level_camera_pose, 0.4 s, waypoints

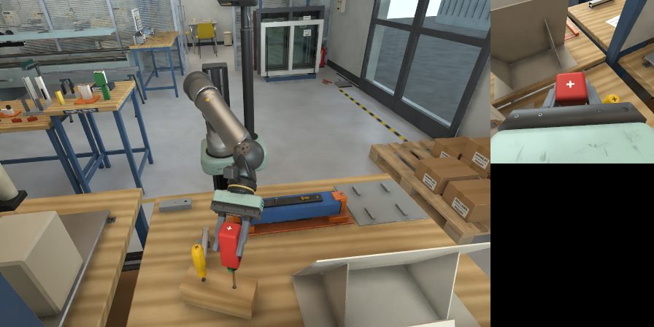R -54 479 403, -22 57 -79, -96 0 27, 42. Base. Camera 716, -2 54 84, 100 4 0
R486620351478557421404500527042 B500500500

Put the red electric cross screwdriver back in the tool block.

R487630351478557421404500527001
